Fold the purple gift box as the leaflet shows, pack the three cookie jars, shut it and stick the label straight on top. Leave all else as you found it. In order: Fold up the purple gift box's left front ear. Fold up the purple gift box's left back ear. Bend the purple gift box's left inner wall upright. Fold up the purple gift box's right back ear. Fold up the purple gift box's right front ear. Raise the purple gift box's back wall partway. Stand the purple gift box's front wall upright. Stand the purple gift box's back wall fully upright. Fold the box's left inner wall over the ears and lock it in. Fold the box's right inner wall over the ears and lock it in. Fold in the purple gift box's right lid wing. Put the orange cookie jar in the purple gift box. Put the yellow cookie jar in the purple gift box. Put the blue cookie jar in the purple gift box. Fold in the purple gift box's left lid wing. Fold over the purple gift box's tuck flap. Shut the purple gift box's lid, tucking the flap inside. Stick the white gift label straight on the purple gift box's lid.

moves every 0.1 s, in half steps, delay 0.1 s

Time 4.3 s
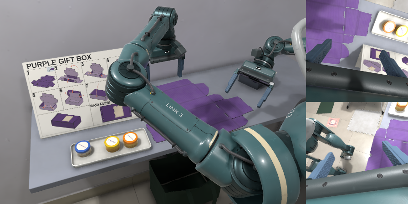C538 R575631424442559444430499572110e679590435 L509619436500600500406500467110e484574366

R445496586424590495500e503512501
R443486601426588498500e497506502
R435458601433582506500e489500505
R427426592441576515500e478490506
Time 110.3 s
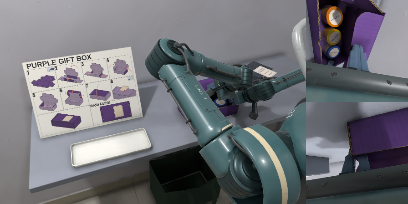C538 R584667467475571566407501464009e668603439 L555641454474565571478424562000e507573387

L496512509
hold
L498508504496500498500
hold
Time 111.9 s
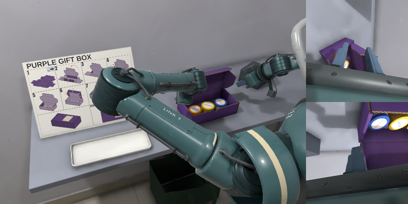C538 R589648472460573555424507436000e684590433 L521638446485569571513430571044e480573358

R478480530500466493500 L535494556499504503500
R474488507502478496500 L542500533
R471496487 L540500523
R477502481 L534506514
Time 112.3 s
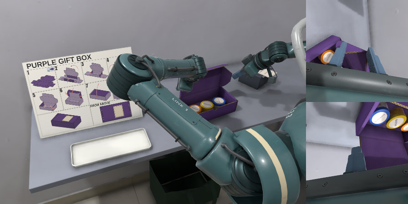C538 R585643478452575545441511420000e682587433 L526636459486570570519432571047e487571368

R486504485 L531510509
R495508484 L526518496
R503514482 L522528482
R510522478 L521536469
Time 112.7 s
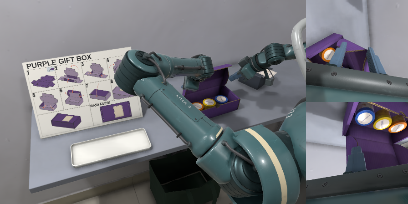C538 R581644474452575545442511420000e680587434 L531637461485569571518431570047e490572372

R511528477e508506498 L520544460
R511534479 L519554458
R510534482 L515564463e500518512
R517524490497500499500 L499576479
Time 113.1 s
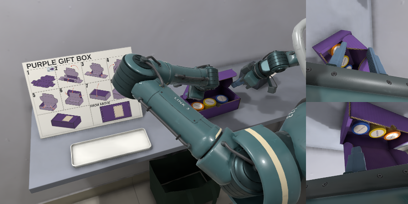C538 R584649468452575545442511420000e682589434 L535641453486567573518429568048e488574372

R525504494499498498500 L484558501
R529482487501486494500 L486542499
R529466478503472489540 L494526499
R517452471503466486540 L500520500
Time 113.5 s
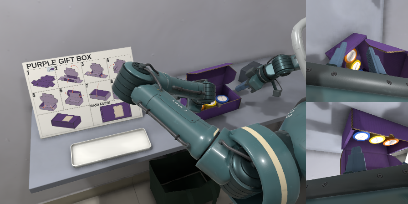C538 R588650466452576543445512417000e687589432 L533655451486569571519432571047e487581374

R499448463503466486540 L500520500
R471456464503466486540 L500520500
R448468469502466485540e453466515 L500518500
R434484477502466485540e432470523
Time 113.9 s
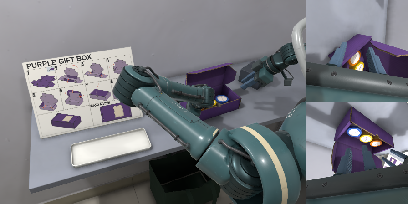C538 R588640459450580533470520407028e689583429 L533660451486569571519432571047e487584376

R429494480502466487533e430482524 L499504498
R429502480502466487500e428490523
R430508482503466486500e424496521
R430514482504466488500e422500518
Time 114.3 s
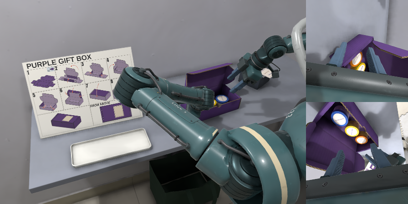C538 R573638454452585521497523403064e673578434 L533661451486569571519432571047e487585376

R433520483503464489500
R444518485502466487500
R459516487503468486500
R477508493503480493500
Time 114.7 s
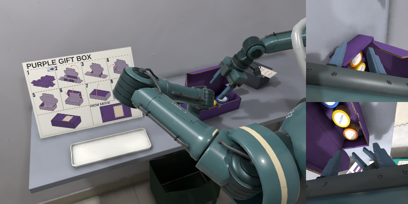C538 R559642450456589511525524406070e657579437 L533661451486569571519432571047e487585376

R493502497
R501500502500500500500
hold
R500500500
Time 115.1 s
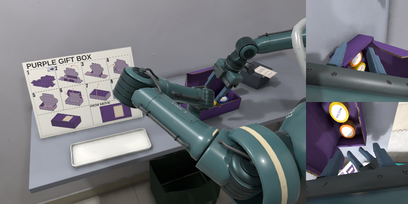C538 R556643449459591508534524409070e653581438 L533661451486569571519432571047e487585376

hold
hold
R502498499
hold
R502498499
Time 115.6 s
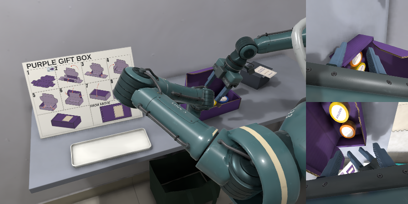C538 R556643449459591508534524409070e653581438 L533661451486569571519432571047e487585376

hold
hold
R532502506499514506460 L491484496e489498486
R566504511497528511460 L479470492e478498471
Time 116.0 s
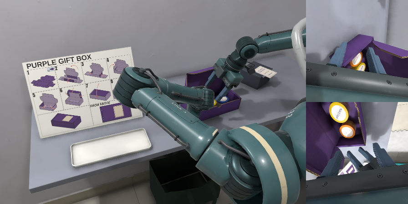C538 R557643449458590509533524409070e653580438 L533661451486570571519432571047e487585376

R580504519497532514460 L476460491500498500500e477490467
R583504531497532514460 L472454496
R583504543497532514460e585508478 L473454505
R580502549498534513460 L476454515500498500500
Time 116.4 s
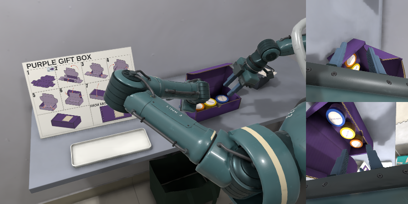C538 R575643455452586518507524403036e672581435 L527652450485569570518432571047e483582369

R574502555497534511500 L480456524
R571502562496532512500 L485458533
R564502569497532514500 L493462537500498500500
R549500576498532513500 L502464541
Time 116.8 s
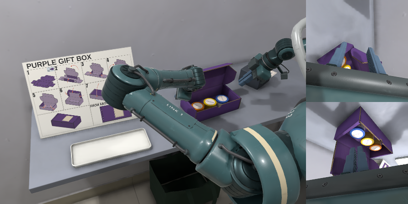C538 R591644468450582528480521404000e688584430 L523642456485570570517432571047e483577366

R518498578497532511500e495502503 L512472539
R488496576496534512500e470496516 L520480537500498500500
R469494557497532514500e465498519 L522490529
R468496536498530513500e466496517 L521496520
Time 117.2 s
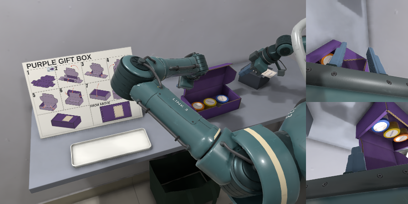C538 R593643484450578538455515412000e689586430 L526636464484570570516432571047e488574371

R480498517500520507500 L512498509
L504500502
R500498500
L502500499
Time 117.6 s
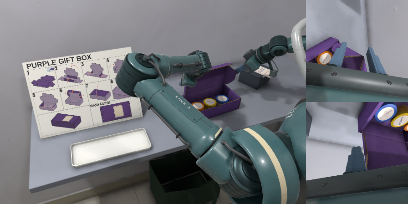C538 R590643487451576544444512418000e684586432 L529636466484570570516432572047e490574374

R496500498 L503500501
R485502488 L513500506
R477502479 L523502511
R477502479 L527506514
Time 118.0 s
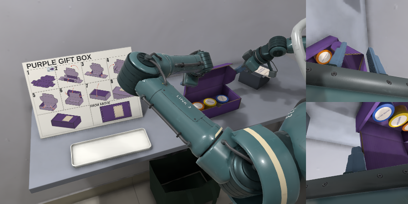C538 R588643485451576544445512418000e683586433 L531636467484570570516432571047e491574375

R482502483 L526510512e523498521
R494506483 L521516496
R504512479 L516524481
R510520475 L517530466499500498500
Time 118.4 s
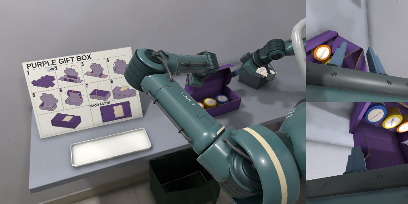C538 R585644481451576544445512418000e681585433 L536638467484569570516432571047e495574379

R511528472 L518532461
R512536474 L519542455
R512538478 L516550457
R518524487e513504494 L499560475
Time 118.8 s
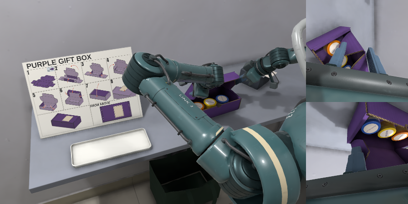C538 R588650475451576544445512418000e684588433 L540645458484569570516431571047e493576379

R524506493500498500500 L483562496
R531482490501486494500 L484550501
R532466480503472489540 L493532500e501514506
R519452470503466486540 L497526499498498501500e505508509
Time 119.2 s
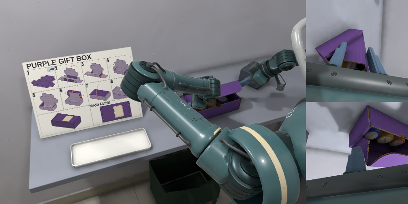C538 R594649473450577541451514414000e689588430 L538655457484569570516431571047e492583380

R499448463502464485540 L497526502e506514510
R472456466502466485540 L497530502e502514508
R450472472503466486540 L497536502
R435484479503466486540 L495536503
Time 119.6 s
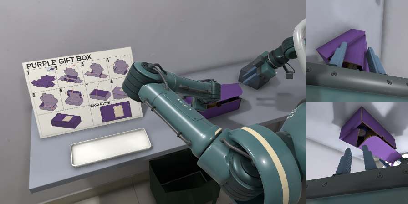C538 R592639464450581530477521405030e691582427 L538657456484568571516430570046e492584381

R427494481501466486535
R426502482502466487500
R428510483503466486500e425492523
R431516484503466486500e421496520 L495534503
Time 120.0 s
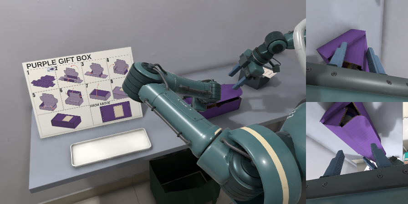C538 R576638459452586519505524403066e677579433 L538657456483568571516431570046e492584381

R431520484502466487500e424504518
R443522488502466487500
R457518491503468489500
R476512496502480492500
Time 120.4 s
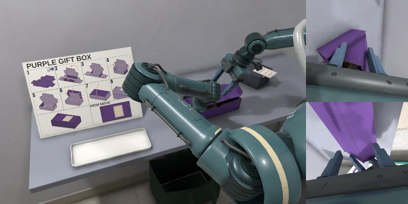C538 R563642455458590509532525409070e661579437 L538657456483568571516431570046e492584381

hold
hold
hold
R499502506
hold
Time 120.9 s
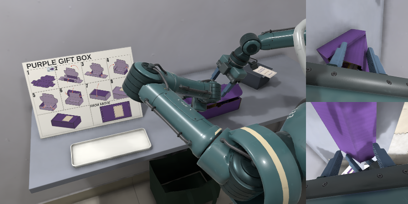C538 R561642454459591508538525411070e657580438 L538657456483568571516431570046e492584381

R498504508
R496506509
hold
hold
R499502506
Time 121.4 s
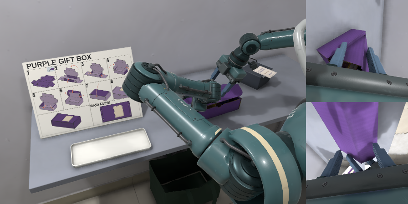C538 R561643455459591508538525411070e656581438 L538657456483568571516431570046e492584381

hold
R498516508497500499494
R495550515489502497500
R493566519491502496484e477534509
R493544519509502504500e494506501
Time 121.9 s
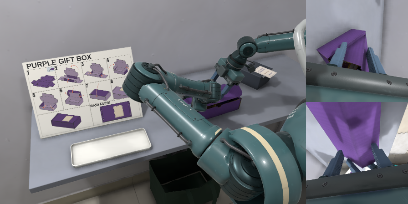C538 R561649456460592504537520409059e655584439 L538657456483568571516431570045e492584381

R493518516528500511488
R495508515534500514500
R494506513531500512500
R496504509516500507500
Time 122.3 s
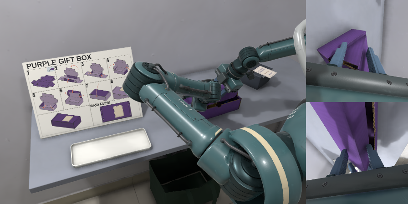C538 R560652458453586521535540415043e656583438 L538658456483569571516431571045e493584381

hold
R496506509
hold
R497508507500500500497
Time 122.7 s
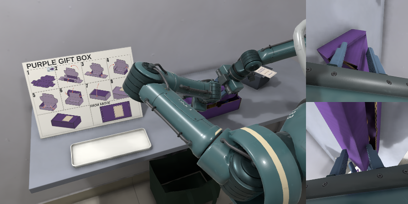C538 R559652458452584524534544417043e657582438 L538658456483569571516431571045e493584381

R498516504499500498497
R499522503492500495500
R501524502480500491500
R501520497472502489507
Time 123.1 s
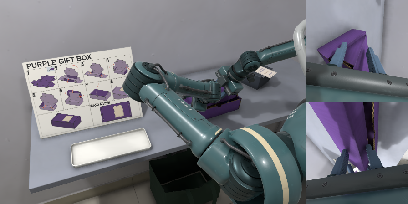C538 R560654458454586521536540415041e656583438 L538658456483569571516431571045e493584381

R504520488469502488500
R507520484473500491511e490514504 L495524503
R507528481484498493500 L494502501
R506532487 L489484497
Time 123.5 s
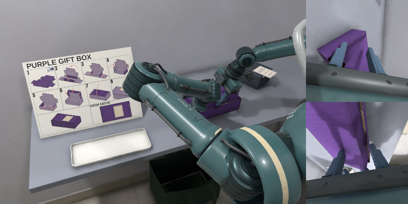C538 R561657455460591505537521410056e654586439 L538657456483569570516432571046e493584381

R505532490496500498500 L478474490
R503528493 L462472481
R501526494 L447476467e459480445
R502522496 L439476462
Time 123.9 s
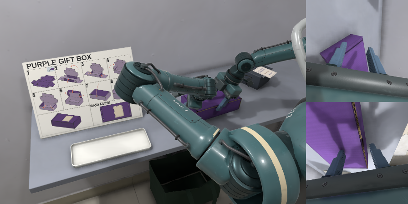C538 R561662454460592504538520410056e654588440 L532652453483570570515432572047e488581376

L437476459e448502427
L446482465e451520432
L471492483
hold
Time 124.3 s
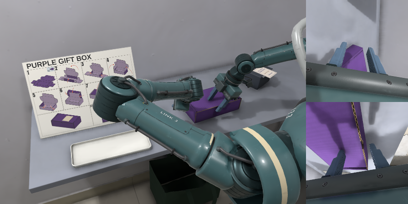C538 R561663454460592505537521410056e654589440 L519648445484570570515432572047e478581360

hold
L499502503
R505498497 L500502504
R514458501 L508502509
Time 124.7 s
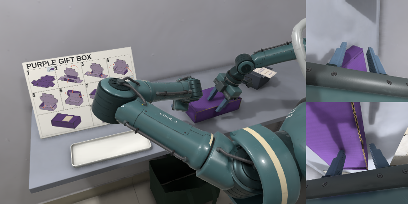C538 R561663454460592504538521410056e654589440 L519648445483570570515432572047e477581359

R532426511503500501500 L516500514497500495500
R558428521515500505500e567456482 L519498516489496486500
R577448530525498506474 L523500521482492478460
R588470535528498507500 L525500522480492475460
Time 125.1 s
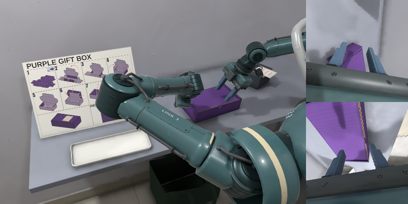C538 R571650457458590511537528411054e663583438 L523648448487575565509435576047e479580362

R594486538528498507500 L525498522480492472460
R592490539529498508500e599508462 L524498523480492472464
R591488540529496508500e595512456 L525500522482492474500
R592488542528496507500e590522452 L524500520480492475500
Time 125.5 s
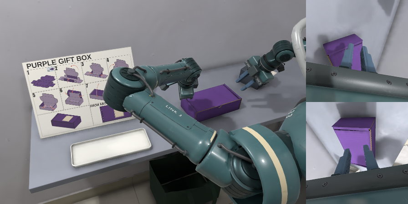C538 R591646466453583530536549421030e685582431 L528647453500585553492448585013e482580367

R591490545528498507500e583530449 L524498520480492475500
R590490548528498507500 L525498522482492474500
R590492548529498508500 L524500523482492474500
R589494549529498508500 L524500523479492473500
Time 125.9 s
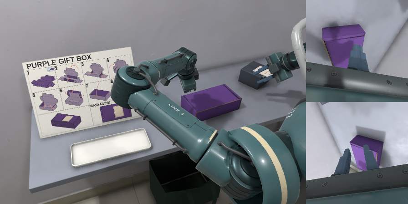C538 R612643476448572546535567434030e704588419 L534647458515590540477464590000e486582373

R587496550528498507500 L524500520479492473500
R588498551529498508500 L523500519482492474500
R586502553527498509500 L520500518482492474500
R581504551527498509500 L514500515482492474500e516522523
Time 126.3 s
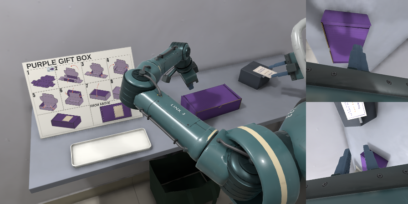C538 R632642487443557559531581451030e717597406 L539647463532591527466484593000e489588379

R571504546528498507500 L508500509484492477500e512516516
R550502532525498506500 L504500502
R534502521522496505500 L503500501498500497500
R524500516517498504500
